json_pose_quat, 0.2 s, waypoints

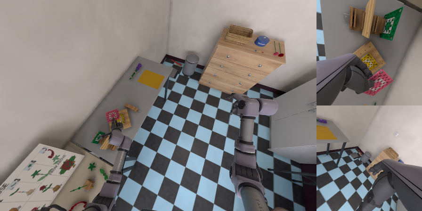R 592 -425 1120, 0 0 -100, 100 0 0, 96, tips 15 -12 123, 26 105 124, 5 106 125, -16 106 122, -40 102 103. L 436 384 962, 86 50 -12, 14 0 99, 0, tips 15 -40 124, 21 -54 125, 5 -54 125, -12 -43 56, -28 -40 51. Base. Camera 222 8 1748, 44 6 -90, 13 -99 0
{"right": {"position": [0.592, -0.425, 1.120], "rotation": [0.000, 0.707, 0.707, 0.000], "gripper": 0.096, "thumb": [0.015, -0.012, 0.123], "index": [0.026, 0.105, 0.124], "middle": [0.005, 0.106, 0.125], "ring": [-0.016, 0.106, 0.122], "little": [-0.040, 0.102, 0.103]}, "left": {"position": [0.436, 0.384, 0.962], "rotation": [0.311, 0.395, 0.636, 0.586], "gripper": 0.000, "thumb": [0.015, -0.040, 0.124], "index": [0.021, -0.054, 0.125], "middle": [0.005, -0.054, 0.125], "ring": [-0.012, -0.043, 0.056], "little": [-0.028, -0.040, 0.051]}, "base": [0.000, 0.000, 0.000]}

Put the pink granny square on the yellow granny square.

{"left": {"position": [0.443, 0.383, 0.947], "rotation": [0.323, 0.403, 0.613, 0.598], "thumb": [0.019, -0.066, 0.111], "index": [0.020, -0.040, 0.119], "middle": [0.005, -0.042, 0.118], "ring": [-0.012, -0.042, 0.056], "little": [-0.027, -0.039, 0.051]}}
